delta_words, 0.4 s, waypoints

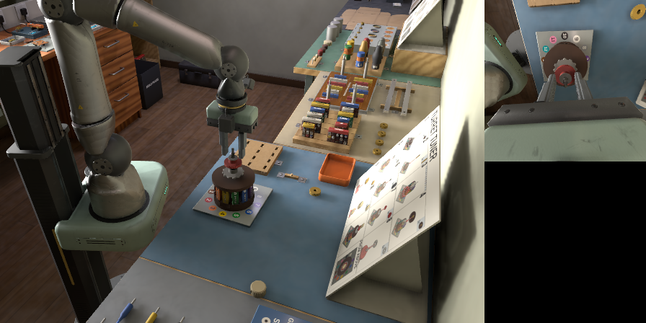R -26 547 841, 0 100 0, 93 0 -36, 34. Base. Camera 703, 0 57 82, 100 1 0

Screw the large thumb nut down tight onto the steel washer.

R right 38 up 33 away 4 ccw 7 open 3 B500500500
